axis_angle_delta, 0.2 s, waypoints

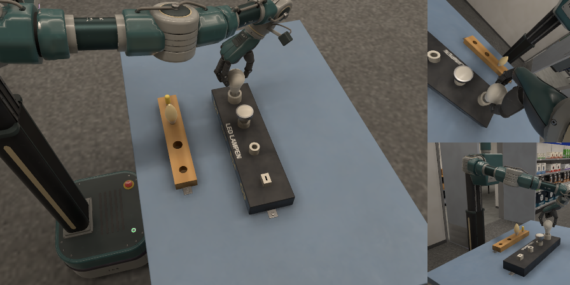R 565 -37 137, -2 -1 -100, -98 -18 2, 47, tips 14 16 124, 23 77 125, 7 78 125, -10 43 56, -22 42 51. Base. Camera 347 -770 874, 12 58 -81, 97 -23 -2

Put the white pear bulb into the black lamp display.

position: 0.0 0.0 -0.2; rotation: 0.00 0.01 -1.00 13.0; gripper: 3.2; thumb: 0.3 1.5 -0.2; index: -0.1 -0.9 -0.1; middle: -0.1 -0.8 -0.2; ring: 0.0 0.0 0.0; little: 0.1 -0.1 0.0
base: 0.0 0.0 0.0
